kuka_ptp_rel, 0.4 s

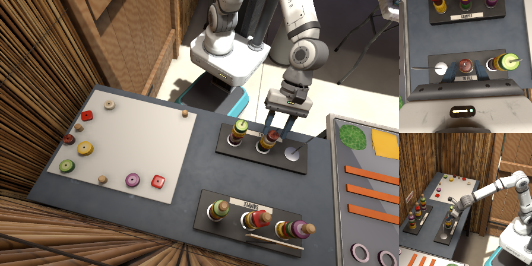R joints -53 18 97 -25 39 -134, 476 455 124, 49 21 -85, 39 -92 0, 43. Torso joints 348. Camera 857 415 665, -39 -22 -89, -60 80 6

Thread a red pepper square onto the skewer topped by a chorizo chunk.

PTP_REL {A1 0.38, A2 -4.18, A3 0.00, A4 1.60, A5 3.87, A6 -2.26}
GRIP(52.4)
